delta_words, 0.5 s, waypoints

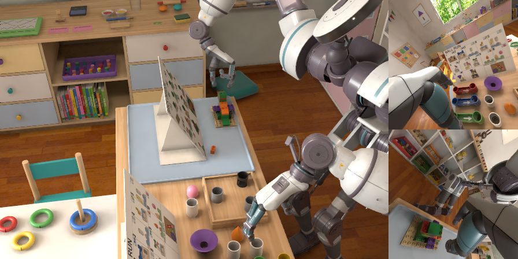R 103 1083 1661, -10 88 -47, 98 0 -20, 27, tips 20 26 153, 22 91 155, 8 54 91. L 190 982 807, 0 100 0, 86 0 52, 119, tips 22 14 152, 30 -130 154, 6 -130 154. Camera 1255, -1 63 78, 100 2 0

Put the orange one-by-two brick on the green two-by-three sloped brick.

R left 21 near 64 tipaway 8 cw 20 tipright 3 close 1t501500500i500499500m500500501 L right 0
